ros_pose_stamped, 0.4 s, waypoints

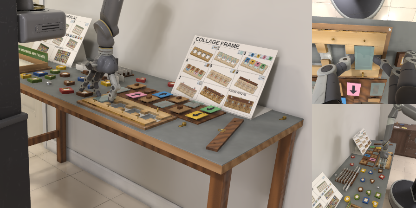R 470 0 35, 0 0 -100, 19 98 0, 52, tips 0 -39 176, 30 116 164, 0 36 178, -30 116 164. Base. Camera -802 -980 539, 82 47 -32, 51 -86 6
pose: {position: {x: 0.4702, y: -0.0001, z: 0.0345}, orientation: {x: -0.095, y: -0.995, z: -0.002, w: 0.000}}
gripper: {position: 0.0516}
thumb: {thumb_x: 0.0000, thumb_y: -0.0387, thumb_z: 0.1760}
index: {index_x: 0.0303, index_y: 0.1165, index_z: 0.1642}
middle: {middle_x: 0.0000, middle_y: 0.0362, middle_z: 0.1775}
ring: {ring_x: -0.0303, ring_y: 0.1165, ring_z: 0.1641}
base: {forward: 0.0000, left: 0.0000, turn_left: 0.000}

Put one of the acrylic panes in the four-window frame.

pose: {position: {x: 0.4698, y: -0.0008, z: 0.0317}, orientation: {x: -0.095, y: -0.995, z: -0.001, w: 0.000}}
gripper: {position: 0.0367}
thumb: {thumb_x: 0.0000, thumb_y: -0.0361, thumb_z: 0.1757}
index: {index_x: 0.0303, index_y: 0.1167, index_z: 0.1642}
middle: {middle_x: 0.0000, middle_y: 0.0322, middle_z: 0.1768}
ring: {ring_x: -0.0303, ring_y: 0.1177, ring_z: 0.1637}
